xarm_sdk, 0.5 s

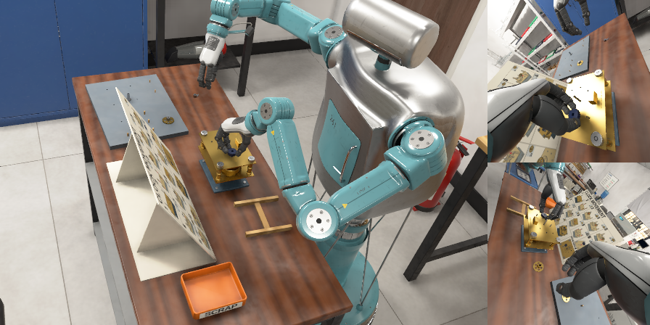R 449 -294 1030, 0 0 -100, 65 76 0, 25, tips 15 27 125, 23 67 125, 6 67 125. L 447 -35 980, -1 0 -100, -69 72 0, 18, tips 16 -31 124, 24 -65 125, 6 -64 125. Base. Camera 839 916 1892, -30 -67 -68, -94 30 12
right.set_servo_cartesian([449.1, -293.8, 1030.5, 179.9, 0.3, 139.6])
right.set_gripper_position(221)
right.move_thumb(14.9, 26.9, 124.6)
right.move_index(23.5, 67.1, 125.1)
right.move_middle(6.1, 66.6, 125.1)
left.set_servo_cartesian([447.1, -34.9, 980.2, 180.0, -0.4, -136.1])
left.set_gripper_position(163)
left.move_thumb(15.7, -31.1, 124.3)
left.move_index(24.2, -64.7, 125.2)
left.move_middle(6.1, -64.2, 125.0)
base.move(0.0, 0.0, 0.0)

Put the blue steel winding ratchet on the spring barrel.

right.set_gripper_position(220)
right.move_thumb(15.0, 26.9, 124.6)
right.move_middle(5.9, 66.3, 125.2)
left.set_servo_cartesian([446.5, -35.6, 969.4, 180.0, -0.4, -136.1])
left.set_gripper_position(35)
left.move_thumb(16.5, -37.8, 122.5)
left.move_index(23.9, -61.6, 124.5)
left.move_middle(6.1, -61.3, 124.0)
